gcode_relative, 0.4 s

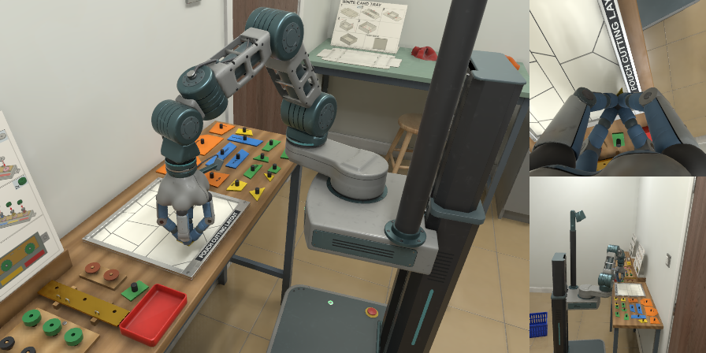R 394 315 64, 0 0 -100, -34 94 0, 6, tips 0 -12 156, 13 0 157, 0 13 157, -13 0 157. Base. Camera 66 929 634, 22 -82 -53, -96 -27 3

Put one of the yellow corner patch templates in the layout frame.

G91 G1 X1.7 Y27.7 Z-21.4 A-0.2 B0.3 C6.6 S0.0
M100 (thumb) 0.0 -1.8 0.2
M100 (ring) 0.2 0.0 -1.2
